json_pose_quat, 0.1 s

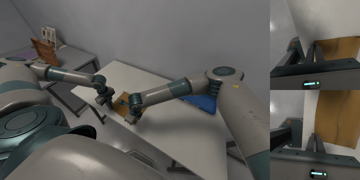R 336 164 864, 0 9 -100, 100 -10 -1, 9. L 354 365 864, 0 -8 -100, 100 -10 0, 9. Base. Head 27 49. Camera 123 39 1476, 58 30 -75, 46 -89 0
{"right": {"position": [0.336, 0.164, 0.864], "rotation": [0.033, -0.739, -0.672, -0.032], "gripper": 0.009}, "left": {"position": [0.354, 0.365, 0.864], "rotation": [0.029, 0.740, 0.672, -0.029], "gripper": 0.009}, "base": [0.000, 0.000, 0.000], "head": [0.475, 0.851]}

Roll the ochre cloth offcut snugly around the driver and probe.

{"right": {"position": [0.342, 0.164, 0.861], "rotation": [0.030, -0.739, -0.672, -0.033], "gripper": 0.004}, "left": {"position": [0.361, 0.364, 0.862], "rotation": [0.029, 0.740, 0.672, -0.030], "gripper": 0.004}}
